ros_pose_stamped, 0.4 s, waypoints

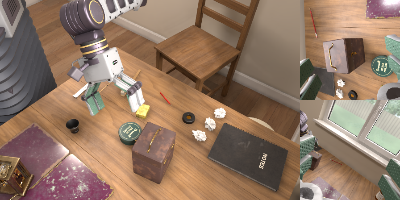R 451 59 494, 40 92 -7, 91 -38 17, 112. L 447 505 214, 47 24 -85, -34 -84 -43, 112. Camera 857 536 708, -66 8 -75, 11 99 1
right_pose: {position: {x: 0.4506, y: 0.0591, z: 0.4944}, orientation: {x: -0.575, y: -0.453, z: -0.599, w: 0.324}}
right_gripper: {position: 0.1119}
left_pose: {position: {x: 0.4472, y: 0.5046, z: 0.2141}, orientation: {x: -0.935, y: 0.224, z: -0.210, w: 0.180}}
left_gripper: {position: 0.1120}

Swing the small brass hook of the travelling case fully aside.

right_pose: {position: {x: 0.4505, y: 0.0591, z: 0.4945}, orientation: {x: -0.575, y: -0.453, z: -0.599, w: 0.325}}
left_pose: {position: {x: 0.4666, y: 0.5146, z: 0.1750}, orientation: {x: -0.878, y: 0.255, z: -0.125, w: 0.385}}
